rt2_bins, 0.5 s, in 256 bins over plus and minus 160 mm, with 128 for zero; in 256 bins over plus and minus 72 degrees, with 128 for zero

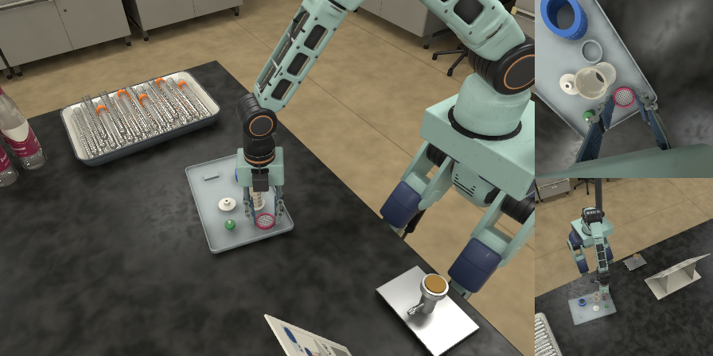R 506 -167 29, 0 0 -100, -85 53 0, 45. Base. Camera 812 403 763, -35 -63 -69, -85 53 -5

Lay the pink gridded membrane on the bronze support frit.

0 125 136 158 128 128 128 189 128 128 128
